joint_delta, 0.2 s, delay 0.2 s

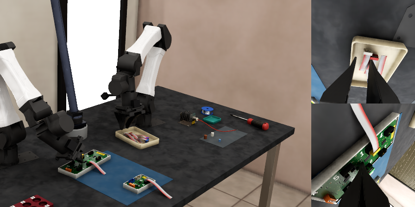R joints 18 -23 159 9 54 21, 227 -127 25, 26 70 -66, -24 71 66, 0. L joints 68 -24 139 61 101 65, 114 151 48, 20 1 -98, 3 100 1, 24. Camera 1462 -980 779, -68 65 -34, 67 74 7

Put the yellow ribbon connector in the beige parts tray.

L457691332497428543501
